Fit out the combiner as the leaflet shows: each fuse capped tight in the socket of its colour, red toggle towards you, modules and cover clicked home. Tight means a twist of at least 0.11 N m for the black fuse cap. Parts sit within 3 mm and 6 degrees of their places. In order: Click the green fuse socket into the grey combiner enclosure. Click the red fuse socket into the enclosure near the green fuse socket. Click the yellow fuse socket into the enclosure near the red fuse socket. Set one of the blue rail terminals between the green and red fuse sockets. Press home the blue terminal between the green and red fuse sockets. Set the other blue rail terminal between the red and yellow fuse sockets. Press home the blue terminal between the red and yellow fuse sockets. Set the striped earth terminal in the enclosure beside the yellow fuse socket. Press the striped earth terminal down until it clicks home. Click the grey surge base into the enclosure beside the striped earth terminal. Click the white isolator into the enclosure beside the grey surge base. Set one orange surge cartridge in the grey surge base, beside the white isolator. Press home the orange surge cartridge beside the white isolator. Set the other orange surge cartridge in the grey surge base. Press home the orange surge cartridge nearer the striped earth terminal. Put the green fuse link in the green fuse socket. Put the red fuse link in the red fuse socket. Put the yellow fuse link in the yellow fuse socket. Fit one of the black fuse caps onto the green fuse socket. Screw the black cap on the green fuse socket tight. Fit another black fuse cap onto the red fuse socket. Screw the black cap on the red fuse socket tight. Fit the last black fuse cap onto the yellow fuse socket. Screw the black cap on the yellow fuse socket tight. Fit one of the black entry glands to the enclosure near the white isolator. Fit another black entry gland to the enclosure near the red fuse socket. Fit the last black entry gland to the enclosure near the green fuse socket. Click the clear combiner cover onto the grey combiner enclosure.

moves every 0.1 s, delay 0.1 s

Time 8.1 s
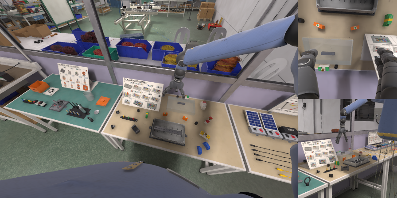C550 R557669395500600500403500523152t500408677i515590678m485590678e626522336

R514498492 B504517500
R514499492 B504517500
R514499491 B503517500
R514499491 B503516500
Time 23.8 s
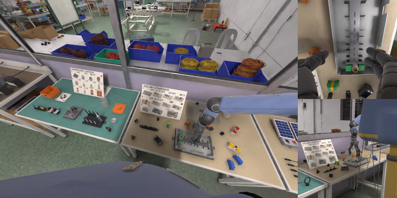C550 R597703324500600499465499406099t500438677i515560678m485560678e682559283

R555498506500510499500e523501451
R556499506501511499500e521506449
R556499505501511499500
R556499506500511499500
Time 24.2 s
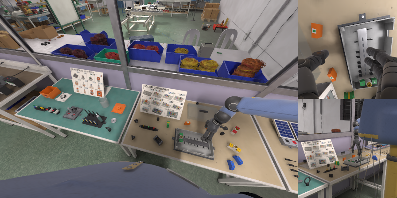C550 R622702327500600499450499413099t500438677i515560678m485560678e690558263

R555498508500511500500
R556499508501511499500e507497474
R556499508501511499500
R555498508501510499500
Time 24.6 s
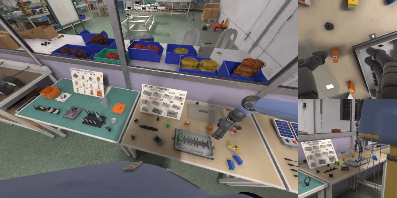C550 R647703331499600499436499423099t500438677i515560678m485560678e694557251

R555498508501510499500
R555498509501509499500e502499491
R556498509500508499500e501499495
R555498509500507499500e500501500
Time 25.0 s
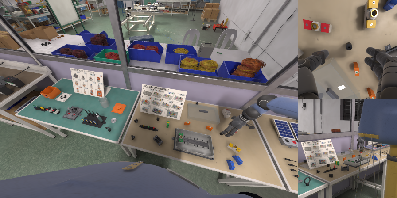C550 R672702335499600500426499433099t500438677i515560678m485560678e695557246

R549500507500506499500e499501502
R540501506501504499500
R526504503
R514504502
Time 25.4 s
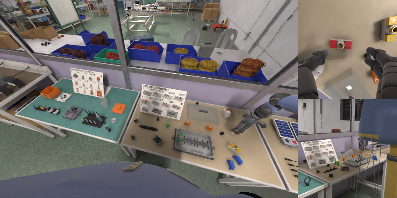C550 R693704338499600500421499439099t500438677i515560678m485560678e694557246

R505502501
hold
hold
R499505499500500499500
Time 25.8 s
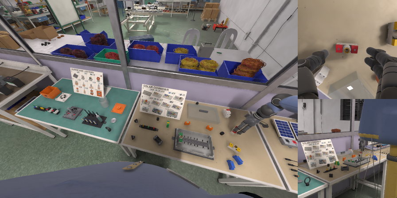C550 R695705339500600500421500439099t500438677i515560678m485560678e694558247

R499512500t500506500i500496500m500496500
R499520501m500495500
R500524501i500495500
R499522500i500498500m500498500
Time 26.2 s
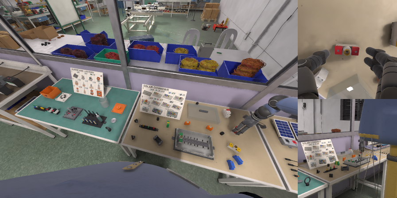C550 R695712339500600500421500439091t500443677i515557678m485557678e693562251

R499515499t500510500i500492500m500492500
R498506499t500498500i500499500m500498500
Rt500498500m500500499
Rm500503500
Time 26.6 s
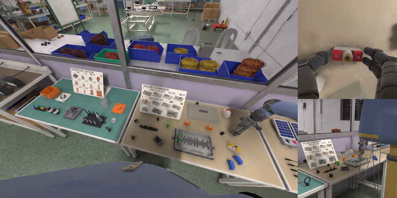C550 R695718339500600500421500439083t500447677i515553678m485552678e693564252

Rt500505500i500495500m500495500
Rt500512500i500488500m500488501
Rm500488500
Rt500501500i500499500m500499500
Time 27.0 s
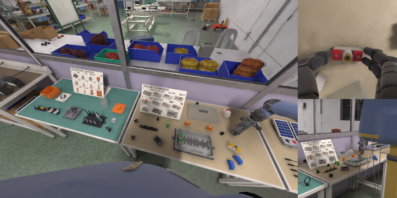C550 R695718339500600500421500439074t500451677i515547678m485547678e693564252

Rt500512498i500491499m500492499
Rt500526494i500481496m500481496
Rt500536490i500473494m500473494
Rt500534491
R499498499t500536490i500471494m500471494
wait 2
R499491499e500497503
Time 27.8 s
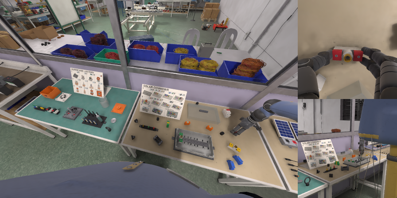C550 R695718339500600500421500439069t500454676i515546678m485545678e693564252

R498482499e501493499
R494468499e502487492
R488458498
R471461494500498500500
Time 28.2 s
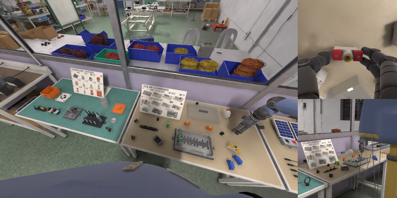C550 R693708339500600500421501439069t500454676i515546678m485545678e694559247

R454470491499495500500
R444482490499493500500
R439494490499491500500e499500506
R438499489499489500500e498500511
